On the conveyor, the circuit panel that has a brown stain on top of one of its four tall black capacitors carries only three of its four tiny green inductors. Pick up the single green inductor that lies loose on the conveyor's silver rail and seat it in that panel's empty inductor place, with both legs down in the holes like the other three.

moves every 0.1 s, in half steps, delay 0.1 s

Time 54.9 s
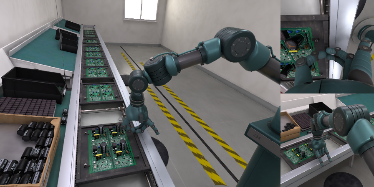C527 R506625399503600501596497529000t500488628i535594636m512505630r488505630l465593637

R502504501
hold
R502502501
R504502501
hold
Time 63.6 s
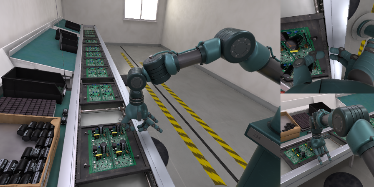C527 R506622398507600501598493521013t500483628i535603629m512514631r488514630l465603629

R497514503
R497510501
R500508500
R500508500
hold
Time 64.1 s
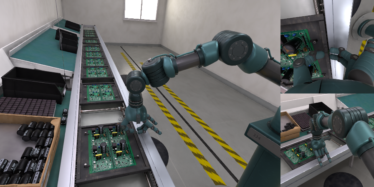C527 R506625399507600501598493520013t500483628i535603629m512514631r488514630l465603629

R500504500
R500502500
hold
hold
Rt500502500m500499500r500498500
Rt500505500m500495500r500495500
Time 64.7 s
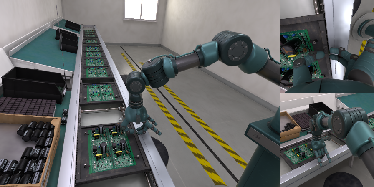C527 R506626399507600501598493520013t500483628i535603629m512514630r488514630l465603629

hold
Rt500505500r500495500
Rt500504500m500495500r500495500
Rt500504500r500495500
Rt500504500m500496500r500496500
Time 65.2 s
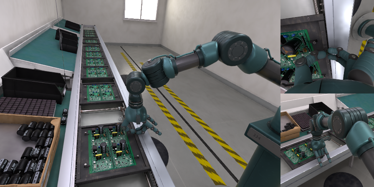C527 R506626399507600501598493520001t500488628i535603629m512508630r488508630l465603629

Rt500499500m500499500r500499500
Rt500501499i500497502l500499501
Ri500495505l500497503
Rt500502499i500494505m500499500r500499500l500496503
R500500500i500495504l500496503
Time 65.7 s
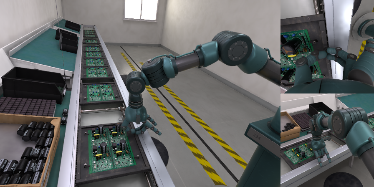C527 R506626399507600501598493520000t500489628i535600631m512507630r488506630l465602630

Ri500496503l500497502
R500498500i500496503m500499499l500495504
R500496500
R500494500m500498499l500496503
R500494500
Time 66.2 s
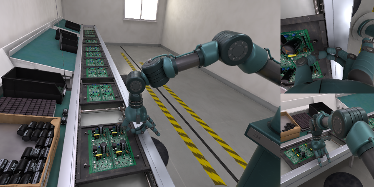C527 R506625399507600501598493520000t500489628i535594636m512507630r488505630l465595635

R500494500
R500494500
hold
R500498500
hold
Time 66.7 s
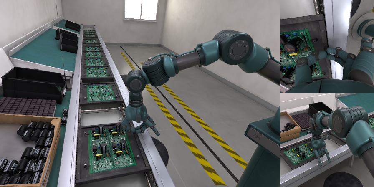C527 R506624399507600501598493520000t500489628i535593637m512506631r488505630l465593637

hold
R500500500499494502500
R499502502499488504500
R497504501498486506500
R499506502498488506500
R500506500
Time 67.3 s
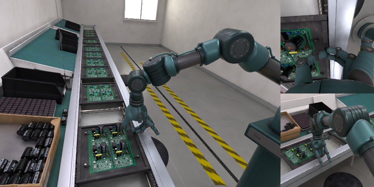C527 R506625399504600501596496527000t500489628i535593637m512506631r488505630l465593637

R502504501
R502504501
R502504501
R502502501
R502502501
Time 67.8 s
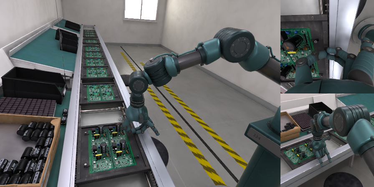C527 R506626399503600501596497529000t500489628i535593637m512506631r488505630l465593637

R504500501
hold
R504498501
hold
R504500501
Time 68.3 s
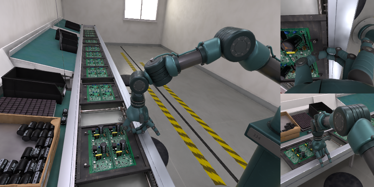C527 R507625399503600501596497529000t500489628i535593637m512506631r488505630l465593637

R504500501
R504500501
hold
hold
hold
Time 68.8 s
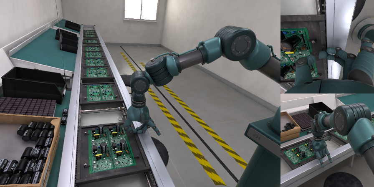C527 R507625399503600501596497529000t500489628i535593637m512506631r488505630l465593637

hold
Rm500499500
Rt500500499m500499500
Rt500499500m500501500r500501500
hold
Rt500498500m500502500r500502500
Rt500497500i500501499m500503500r500503500l500501499
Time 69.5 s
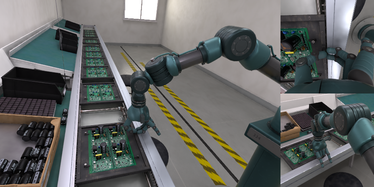C527 R507625399503600501596497529000t500489628i535593637m512506631r488505630l465593637

Rt500494500i500505496m500507500r500508500l500505496
Ri500507495m500507500r500508500l500507495
Rt500496500i500507494l500507494
Rt500498500i500505496l500505496
Ri500502498
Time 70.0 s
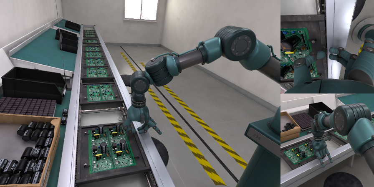C527 R507626399503600501596497529011t500484628i535600632m512513631r488513630l465599632

Ri500504496l500502498
Rl500501499
hold
Ri500503498
hold
Ri500503497
R502498501
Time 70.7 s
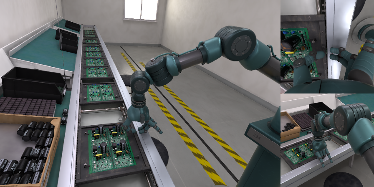C527 R507625399503600501596497529013t500483628i535601631m512514631r488514630l465602629

Ri500501499
R500498500
hold
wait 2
R500496500
R500490500500496500500
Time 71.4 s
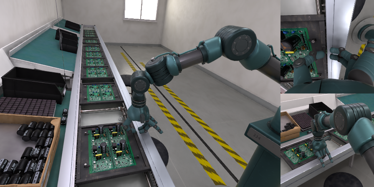C527 R508625399503600501596497529013t500483628i535603629m512514631r488514630l465602629

R500484500500486500500
R502482501499470502500
R502482501499446504500
R502482501498424506500
R502484501498408508500
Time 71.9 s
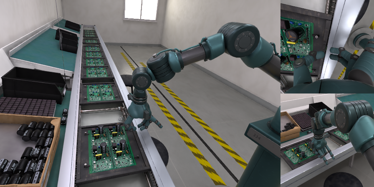C527 R508621399501600501584499554013t500483628i535603629m512514631r488514630l465602629

R504484501498404508500
R504486501499402508500
R502484501501400511500
R503486499503404511500
R502486501503412509500
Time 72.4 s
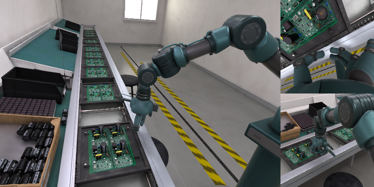C527 R508617400494600498515503599013t500483628i535603629m512514631r488514630l465602629

R502490501504432508500
R502494501503454505500
R500496500501476503500
hold
hold
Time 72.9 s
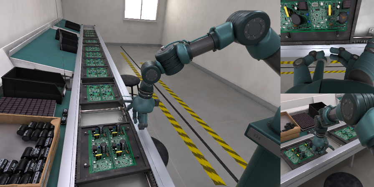C527 R508615400490599497471500596013t500483628i535603629m512514631r488514630l465602629

hold
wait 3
R500498500500486500500t500501500i500499501m500499500
R500498500500468500500t500502499i500496503m500498499r500499499l500497503
R500496500500444500500t500501500i500500501m500499500r500499500l500501500
R500496500500424500500t500501500i500497502l500497503
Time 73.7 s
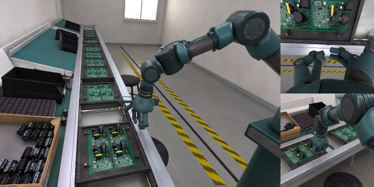C527 R509615399491599495457500590011t500484628i535601631m512513630r488514630l465602630

R497496501499408502500t500501500i500497503m500499500l500497503
R498498499499402504500i500496503
R496500499496402505500i500503498l500502498
R496500499496400505500
R496502499496400507500
